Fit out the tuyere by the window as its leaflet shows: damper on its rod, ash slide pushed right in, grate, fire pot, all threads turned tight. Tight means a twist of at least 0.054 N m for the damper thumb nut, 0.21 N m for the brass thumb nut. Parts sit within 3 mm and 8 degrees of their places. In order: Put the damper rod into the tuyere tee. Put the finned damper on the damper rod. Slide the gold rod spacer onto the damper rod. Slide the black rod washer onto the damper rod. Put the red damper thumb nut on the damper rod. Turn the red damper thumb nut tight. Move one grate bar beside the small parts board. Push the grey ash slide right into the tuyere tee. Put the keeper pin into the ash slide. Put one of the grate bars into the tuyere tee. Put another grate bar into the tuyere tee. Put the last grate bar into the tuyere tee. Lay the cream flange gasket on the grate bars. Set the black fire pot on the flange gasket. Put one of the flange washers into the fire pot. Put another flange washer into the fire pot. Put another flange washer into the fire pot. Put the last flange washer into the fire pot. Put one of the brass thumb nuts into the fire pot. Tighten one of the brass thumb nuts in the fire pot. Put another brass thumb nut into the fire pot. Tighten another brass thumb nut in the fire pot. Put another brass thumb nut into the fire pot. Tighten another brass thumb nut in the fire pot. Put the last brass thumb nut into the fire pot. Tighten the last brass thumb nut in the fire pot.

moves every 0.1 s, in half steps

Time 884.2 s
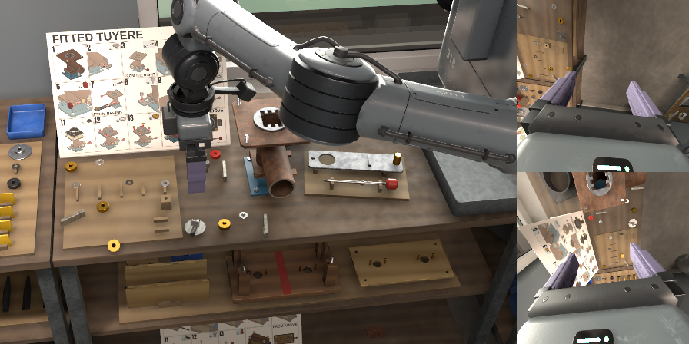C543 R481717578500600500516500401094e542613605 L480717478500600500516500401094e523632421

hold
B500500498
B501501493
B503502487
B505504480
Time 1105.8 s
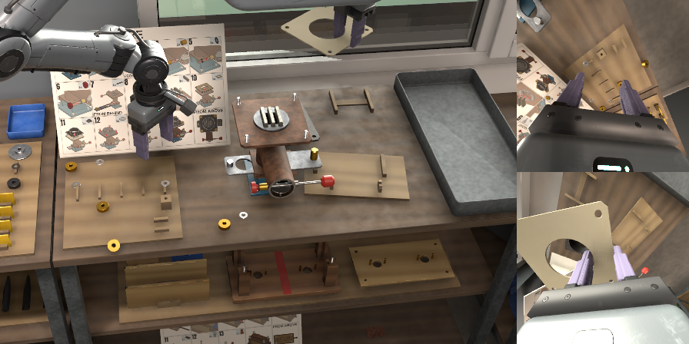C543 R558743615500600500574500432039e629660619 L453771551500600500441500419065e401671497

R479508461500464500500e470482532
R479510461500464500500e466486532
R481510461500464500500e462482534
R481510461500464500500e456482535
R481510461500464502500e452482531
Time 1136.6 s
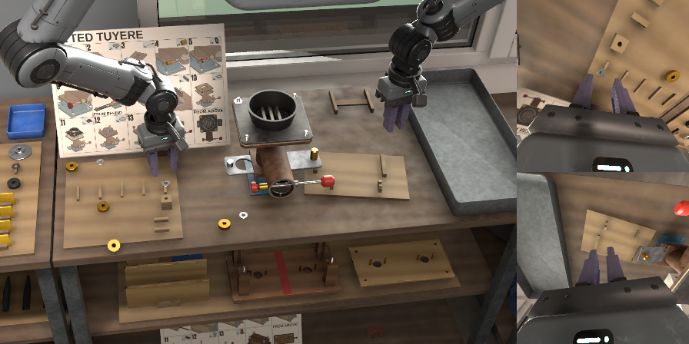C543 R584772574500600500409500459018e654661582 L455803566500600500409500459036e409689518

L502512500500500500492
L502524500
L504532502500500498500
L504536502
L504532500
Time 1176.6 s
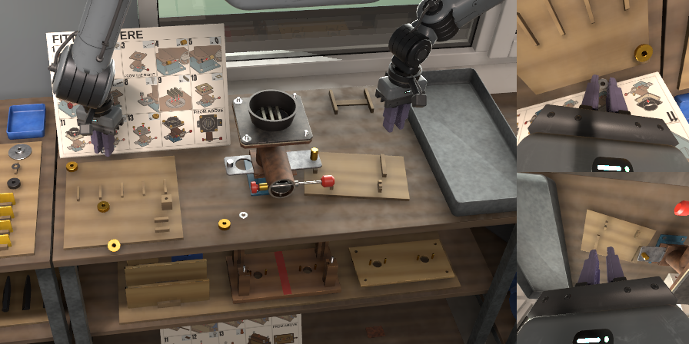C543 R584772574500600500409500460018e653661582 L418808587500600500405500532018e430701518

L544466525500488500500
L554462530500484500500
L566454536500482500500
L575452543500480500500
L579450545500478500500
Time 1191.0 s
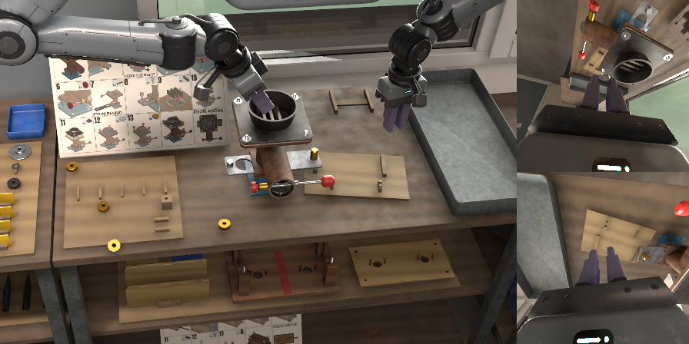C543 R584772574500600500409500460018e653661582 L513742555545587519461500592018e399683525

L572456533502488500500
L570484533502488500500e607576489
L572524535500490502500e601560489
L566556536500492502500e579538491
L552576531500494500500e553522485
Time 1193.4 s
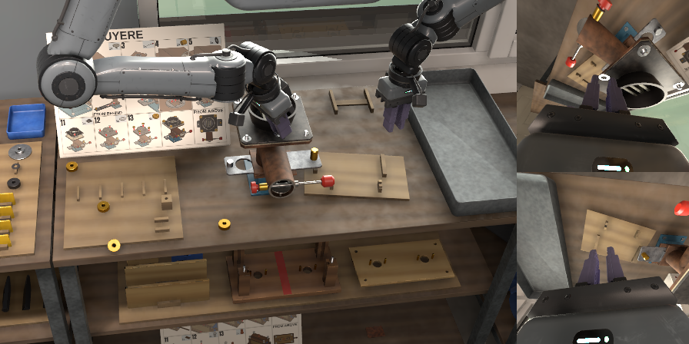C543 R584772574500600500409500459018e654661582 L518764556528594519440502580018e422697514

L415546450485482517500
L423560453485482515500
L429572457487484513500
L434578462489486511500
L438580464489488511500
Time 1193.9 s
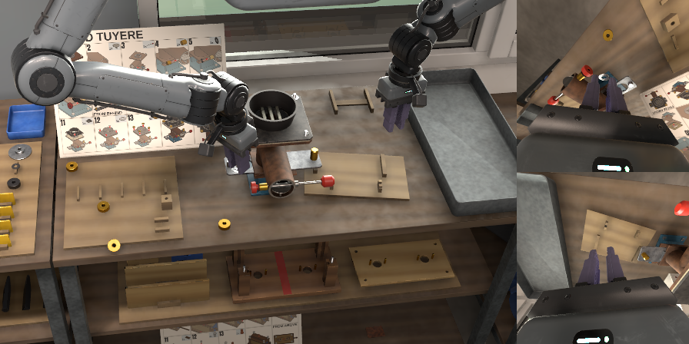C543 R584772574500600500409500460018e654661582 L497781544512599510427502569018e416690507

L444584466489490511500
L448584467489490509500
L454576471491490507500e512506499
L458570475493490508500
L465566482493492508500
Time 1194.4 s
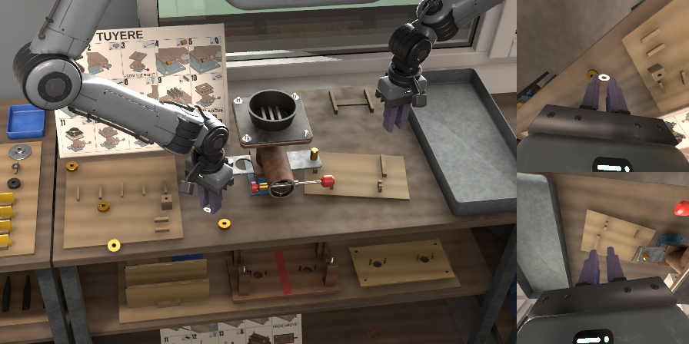C543 R584772574500600500409500459018e653661582 L483803536502600503421500561018e419691505

L473562482494494506500
L485548489
L494530498
L500514500
L500504500
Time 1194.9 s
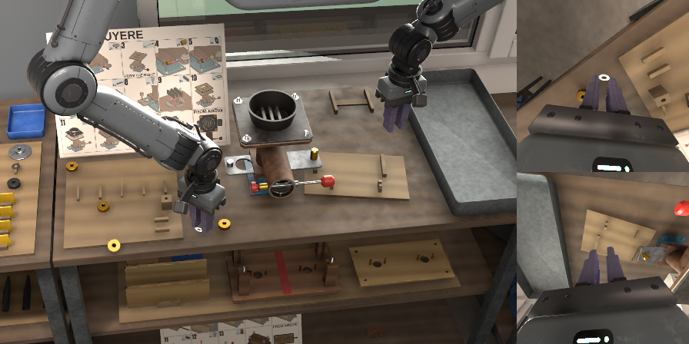C543 R584772574500600500409500459018e653661582 L479814533500600500419500559018e424694505

hold
hold
L500500502
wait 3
L500504500
L500506500
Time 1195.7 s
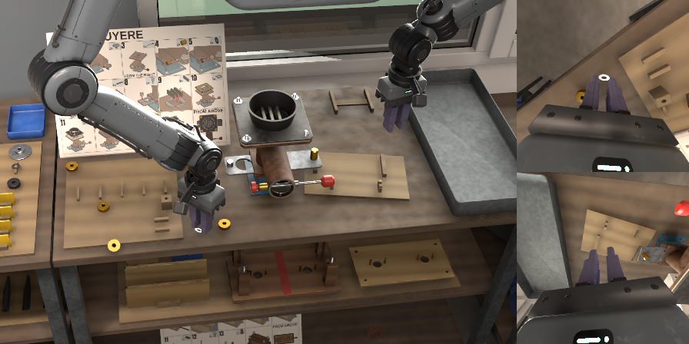C543 R584772574500600500409500460018e653661582 L479815533500600500419500559018e424694505

L500508500
L500512502
L500512502500498500500
L500508502500498500510
L500504500
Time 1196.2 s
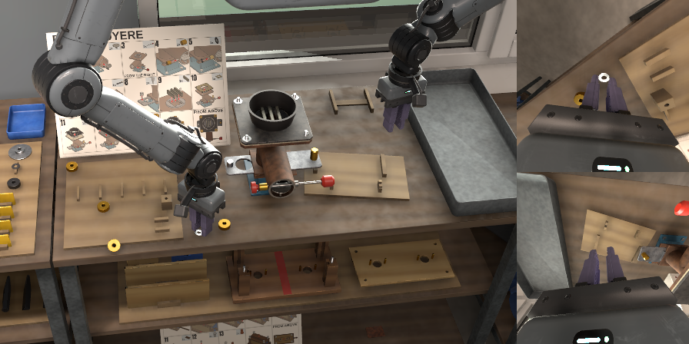C543 R584772574500600500409500459018e653661582 L479817533500600500419500558018e425695506

hold
hold
L500500500500500500504
L500494500
L500488498500500500504
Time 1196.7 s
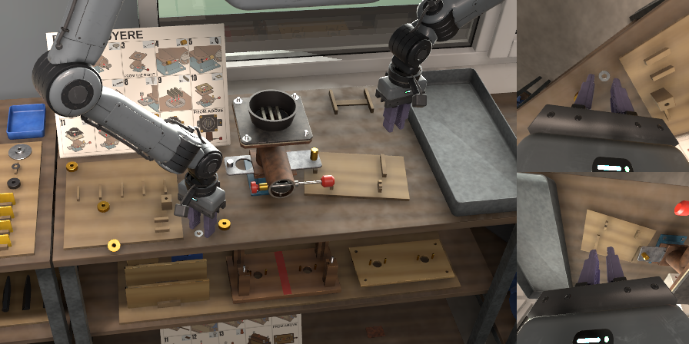C543 R584772574500600500409500459018e653661582 L479817534500600500419500558036e425695506

L498486498
L500482500
L500472502
L500462500
L500464498
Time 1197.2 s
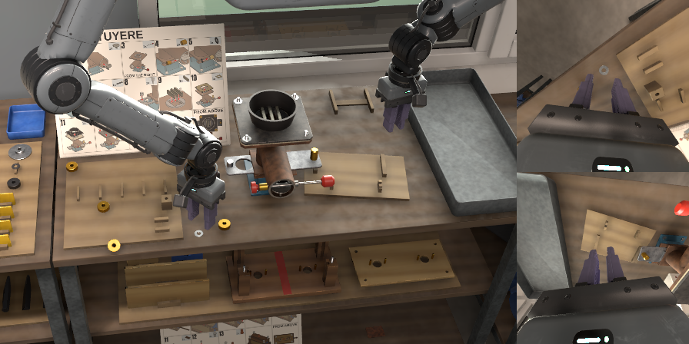C543 R584772574500600500409500459018e654661582 L479809533500600500419500558036e421692504

L500472498
L500486500
L500496502
hold
L500500500
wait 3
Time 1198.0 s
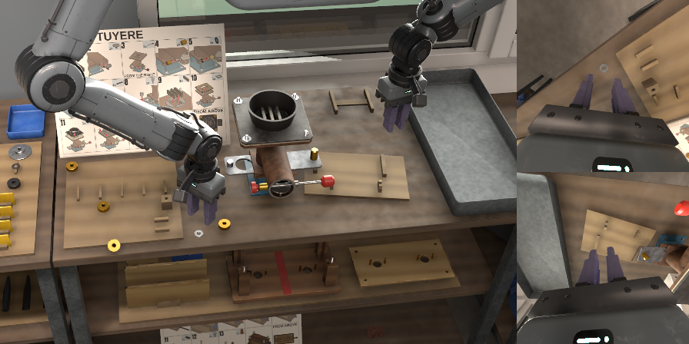C543 R584772574500600500409500460018e653661582 L479806533500600500419500558036e419691503

L495494490
L489490481
L491502485500502500500
L498518496
L502516500
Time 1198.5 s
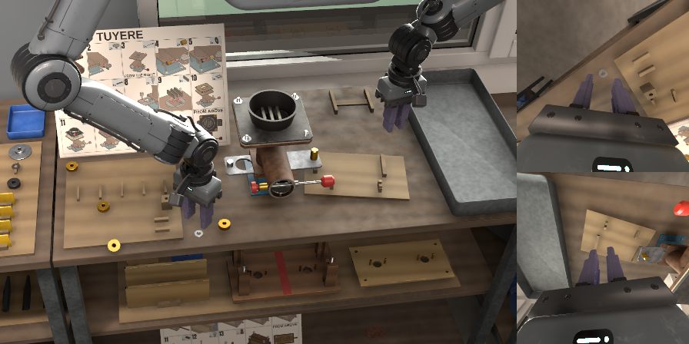C543 R584772574500600500409500459018e653661582 L477807531500600500419500559036e418690503

hold
hold
hold
hold
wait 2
L500510500500500500493
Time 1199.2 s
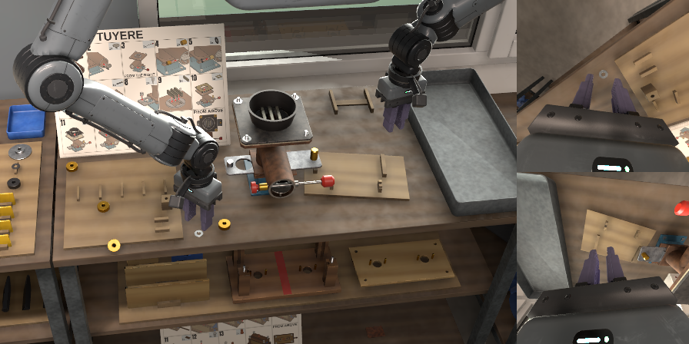C543 R584772574500600500409500459018e653661582 L477808531500600500419500559036e419690503

L500522502
L500532504
L500536502500498500500
L500530502
L500520502
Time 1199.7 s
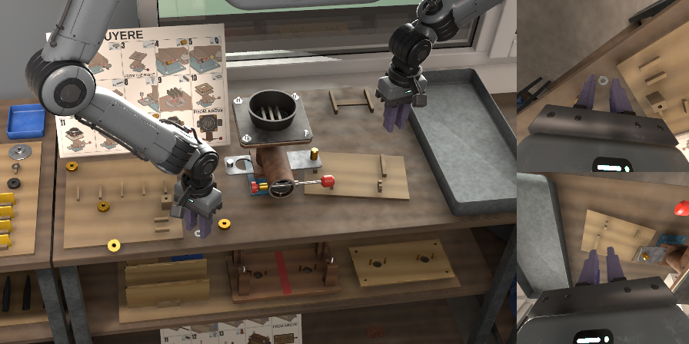C543 R584772574500600500409500460018e653661582 L477816531500600500419500558029e423693504

L498514502
L498512500
hold
hold
L502502500500500500493
hold
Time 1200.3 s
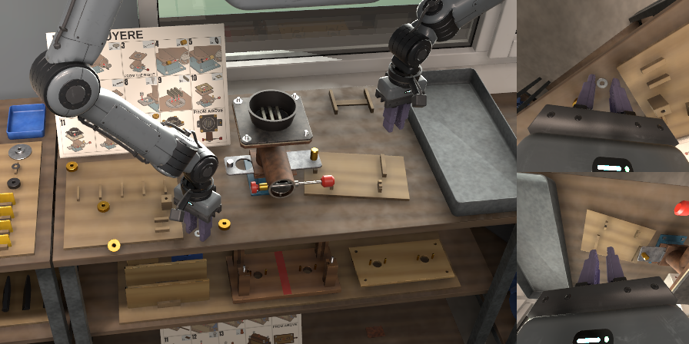C543 R584772574500600500409500459018e653661582 L477818531500600500419500558029e425694505

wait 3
L502502500500500500493
hold
L500502500
hold
L500502500500500500496
hold
hold
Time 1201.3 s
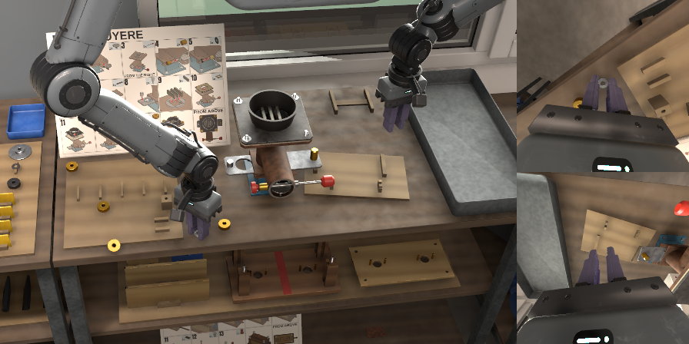C543 R584772574500600500409500459018e653661582 L477818531500600500419500558018e425694505

L500486500500500500504
L502470500500502500500
L508458505500506500500
L517450509500510500500e476490504
L525446516500514500500
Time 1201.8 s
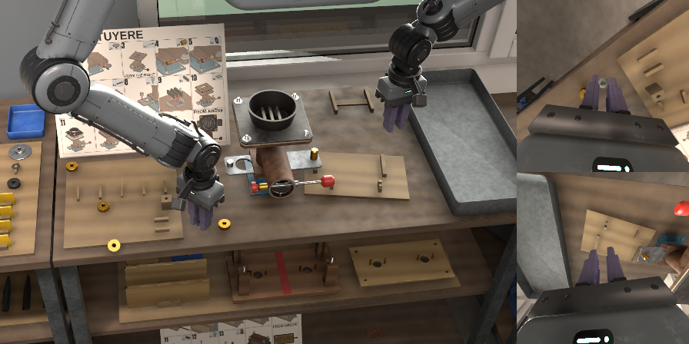C543 R584772574500600500409500459018e654661582 L479809532500600500421500562018e420692504

L531442518500518500500
L541430523500524500500
L548418529500530500500
L552414533500532502500
L554414534500532502500
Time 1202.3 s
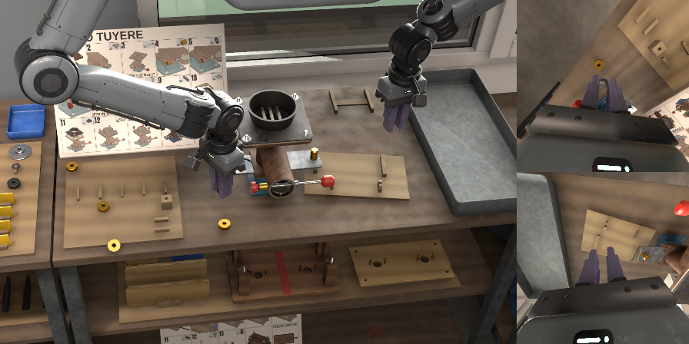C543 R584772574500600500409500459018e654661582 L491789539500600500439500579018e416692511

L558418534500534500500
L562422536500536500500
L564430538500536500500
L564440538500536502500
L564452536500538502500
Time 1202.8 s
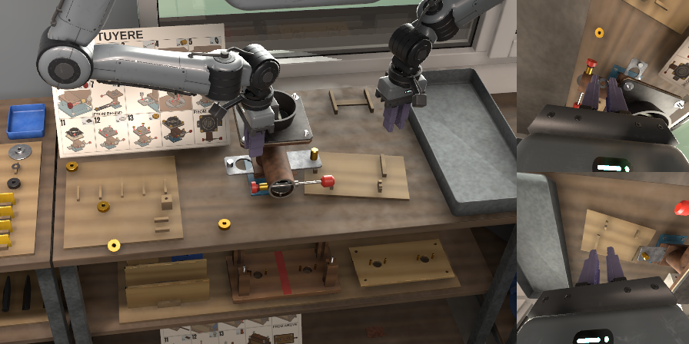C543 R584772574500600500409500459018e654661582 L508768549500600500469499595018e421700532

L564462536500538500500
L564472536498536500500
L562484536498536500500
L564492538500538500500
L562496538502536500500
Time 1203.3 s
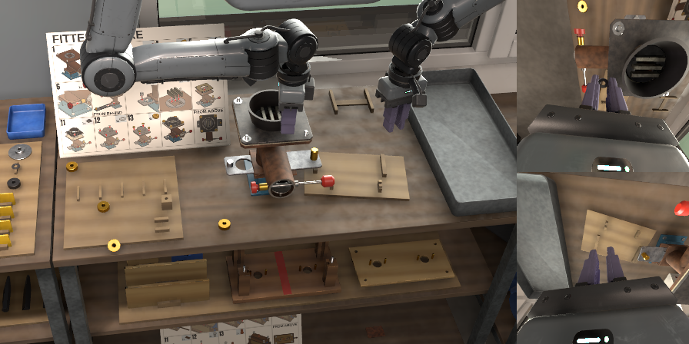C543 R584772574500600500409500460018e654661582 L525761559499600500505500600018e439706535

L558502534502534498500
L548510529500530500500
L531518518500518500500
L513522509
L502516502500502498500
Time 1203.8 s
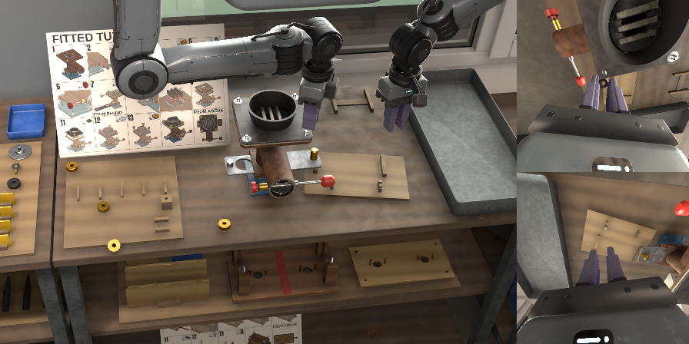C543 R584772574500600500409500459018e654661582 L536765565499600500526500597018e451708536

L500506500
L500500500500500500500
hold
L500500500
hold
hold
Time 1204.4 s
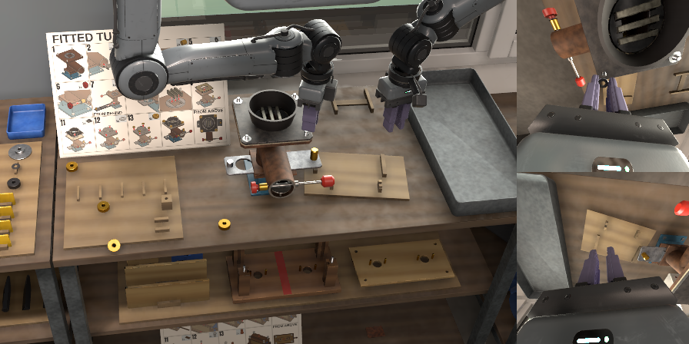C543 R584772574500600500409500459018e654661582 L536766565500600500527500596018e451708536

L496508502
L490516503
L492518503
L496516502
L500510500
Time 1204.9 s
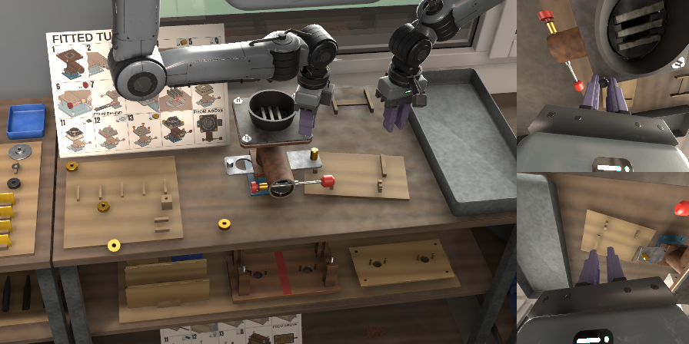C543 R584772574500600500409500460018e654661582 L535769566500600500527500596018e450708535

L500506500
L498504500
L498504500
L498506500
L500508500
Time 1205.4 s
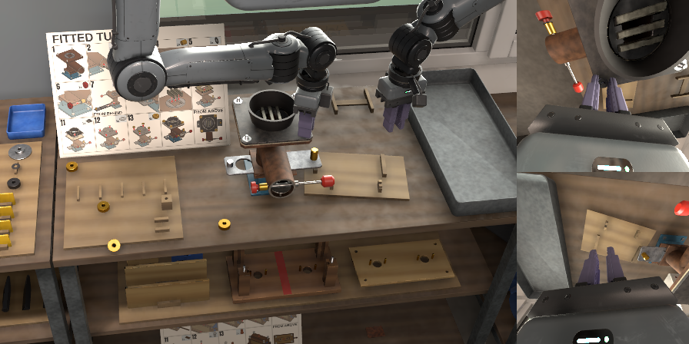C543 R584772574500600500409500460018e654661582 L535771566500600500527500596018e450708535

L502508500
L502508500
L500506500
L500502500
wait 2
L500500500500500502510
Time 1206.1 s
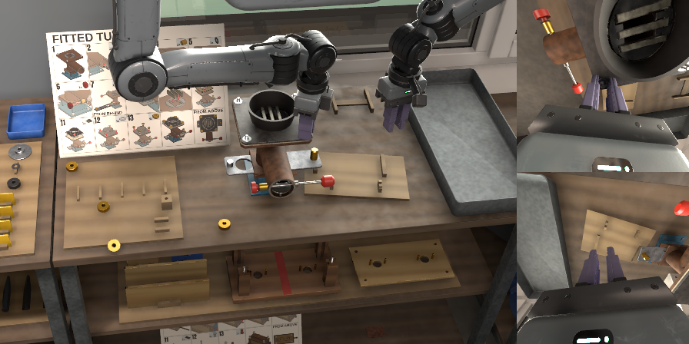C543 R584772574500600500409500459018e654661582 L535772566500600500527500596018e451708534

L500500500500500502508
hold
hold
hold
hold
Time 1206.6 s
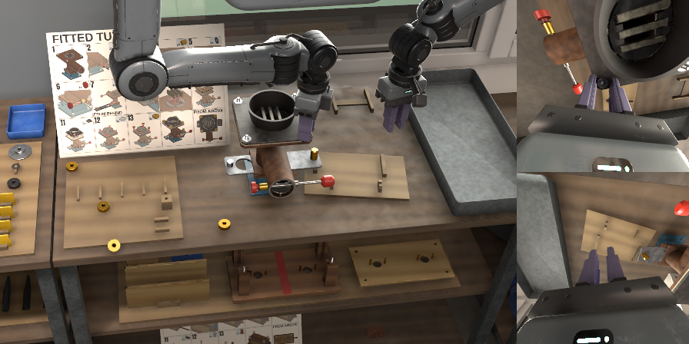C543 R584772574500600500409500459018e654661582 L535772566499600500527500596026e451708535

hold
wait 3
L500484500
L498472496
L489480477502496498500
L481494457502490498504
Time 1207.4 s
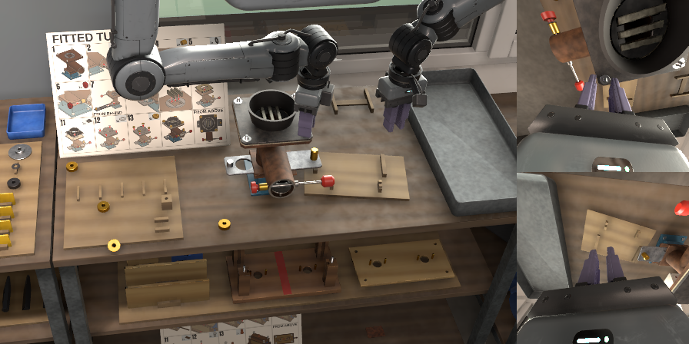C543 R584772574500600500409500459018e654661582 L535769565499600500526500597026e448708535

L474504442502488498500
L474510434502486496509
L469518422504484496500
L464524411504482496505
L462526407502480494500
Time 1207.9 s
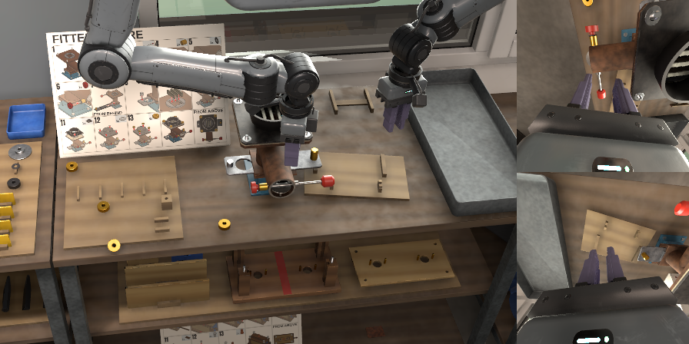C543 R584772574500600500409500459018e654661582 L526772544502600504511495599040e435705541

L460526405502480494503
L460526407504480496500
L460526411504478496500e515498545
L463522427502480496500
L467518446502484496500
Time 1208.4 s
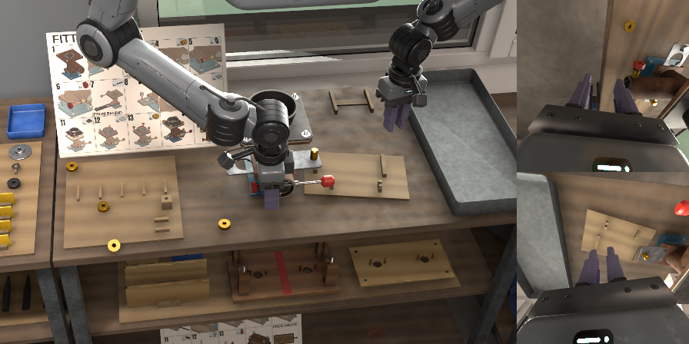C543 R584772574500600500409500459018e654661582 L514779520506599509490492599043e435704554

L473516460502486496500
L473514458502486496500e503508460
L459518451504478496500e487510415
L442524442506470494500e469500398
L435526456509466493500e452488405
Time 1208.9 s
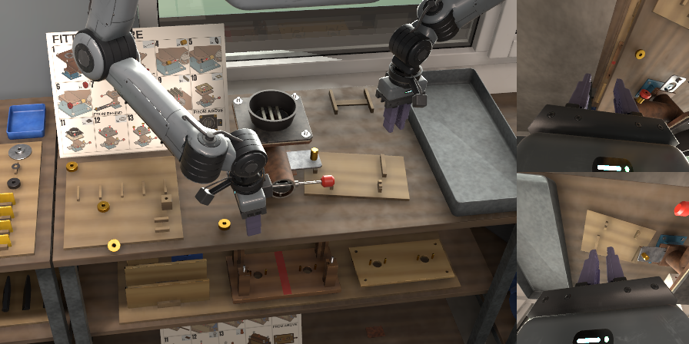C543 R584772573500600500409500459018e653661582 L503784508509599514470489595043e433704540

L436522468509464493500e445478414
L437520482509464493500e445470424
L438518492509466493500e446466434
L438516500507466492500e450464443
L440516504507466492500e455462449
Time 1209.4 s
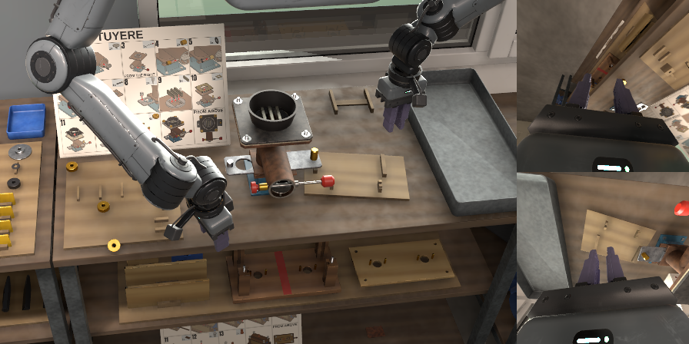C543 R584772574500600500409500460018e654661582 L486790503509597524439486578043e418696521

L439516506509464491500e461462453
L439514506509464491500e468468464
L437514506507466492500
L437516508507466492500
L439516508509464493500
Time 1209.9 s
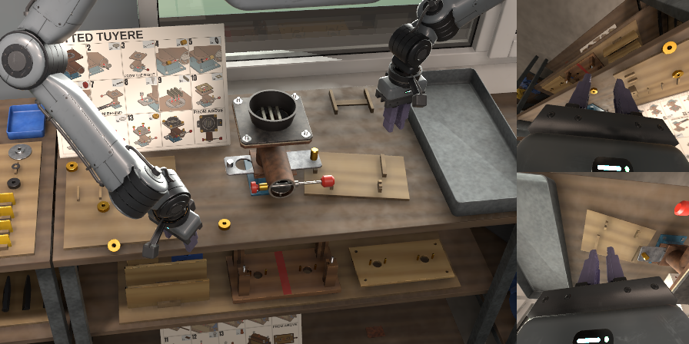C543 R584772574500600500409500460018e654661582 L468794506507594534416487552043e410688513

L439514506509466493500
L439514506507466492500
L437514508507464492500
L437516506507464492500e494492496
L437516506509466493500e496494498
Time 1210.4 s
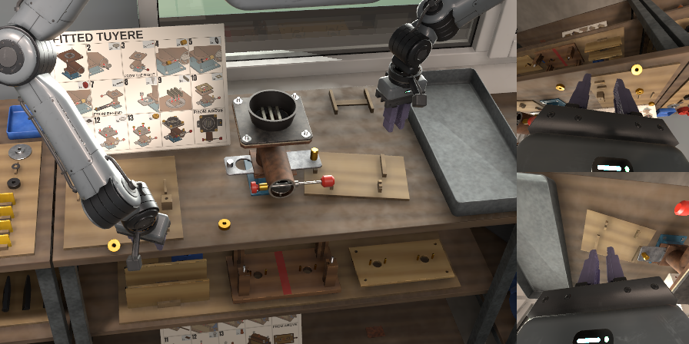C543 R584772574500600500409500460018e654661582 L451798508501591541402492520043e407685510

L437516510509466493500
L439518508507466492500
L441520508507468492500
L449522511507470492500
L465524512504480496500
